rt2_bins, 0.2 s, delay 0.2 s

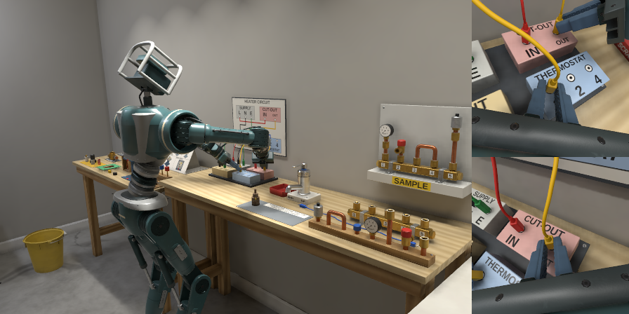R 638 -101 79, 58 48 -66, 64 -77 0, 12. L 537 -5 73, 57 -50 -65, -66 -75 0, 15. Base. Camera -826 -1535 594, 64 73 -22, 74 -67 -4

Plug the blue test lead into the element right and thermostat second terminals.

0 128 128 128 128 128 128 195 128 128 128 128 128 128 195 128 128 128
